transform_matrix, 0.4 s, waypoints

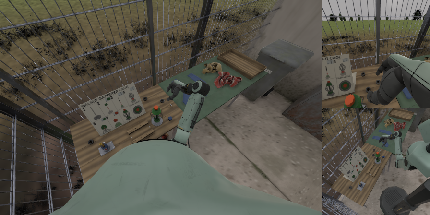R 625 -115 302, 2 57 -82, 100 -6 -2, 39, tips 19 16 148, 19 95 150, 8 52 89, -14 48 79. Base. Camera 101 -8 929, 55 -6 -83, -10 -99 0
matrix: 0.057 0.998 0.020 0.625 0.819 -0.058 0.571 -0.115 0.571 -0.016 -0.821 0.302; gripper: 0.039; thumb: 0.019 0.016 0.148; index: 0.019 0.095 0.150; middle: 0.008 0.052 0.089; ring: -0.014 0.048 0.079
base: 0.000 0.000 0.000

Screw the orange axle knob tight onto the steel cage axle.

done
